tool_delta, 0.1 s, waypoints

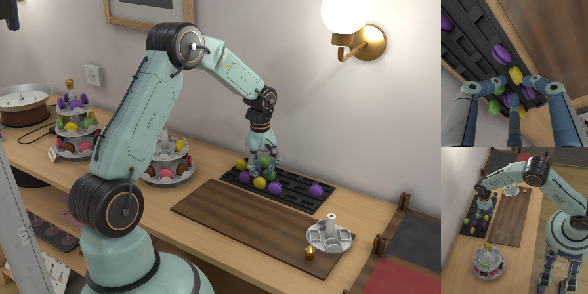R 117 732 1191, 5 100 6, -99 4 17, 31, tips 0 -24 147, 20 12 147, -20 11 147. Base. Camera 1656, -1 48 88, 100 1 0

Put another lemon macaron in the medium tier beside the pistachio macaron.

R500500505500500500505t500498500i503502500m497502500 B500500501
